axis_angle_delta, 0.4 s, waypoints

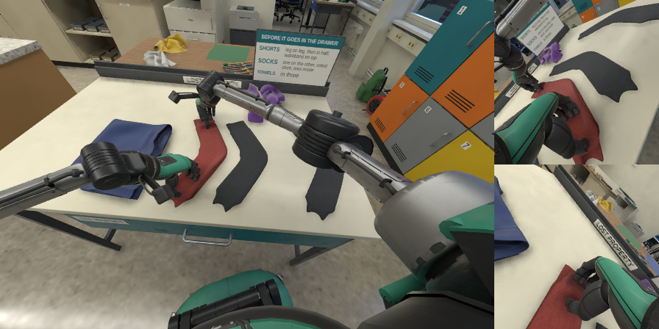R 722 -45 798, -1 0 -100, 99 12 -1, 35, tips 15 23 124, 21 74 125, 4 72 125, -13 69 122, -27 71 109. L 445 49 801, 0 -1 -100, -66 75 0, 49, tips 15 -15 124, 21 -79 125, 4 -78 125, -13 -79 121, -28 -81 109. Base. Head -17 41. Camera 163 -25 1225, 58 -22 -79, -29 -96 6

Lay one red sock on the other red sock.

right position: 0.0 0.0 1.3; gripper: 3.5; thumb: 0.0 0.0 0.0; index: 0.0 0.1 0.0; middle: 0.0 0.1 0.0; ring: 0.0 0.1 0.0; little: 0.0 0.0 0.0
left position: -0.1 0.0 1.3; gripper: 4.8; thumb: 0.0 0.0 0.0; ring: 0.0 0.0 0.0; little: 0.0 0.0 0.0
base: 0.0 0.0 0.0
